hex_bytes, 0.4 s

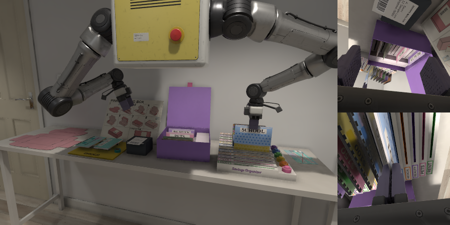R 412 256 923, 0 100 0, -28 0 -96, 1. L -222 180 1065, 39 92 -1, 3 0 100, 94. Base. Camera 1253, 0 20 98, 100 0 0

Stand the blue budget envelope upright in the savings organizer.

81880998B800800800FF6800800800800800800011800800800
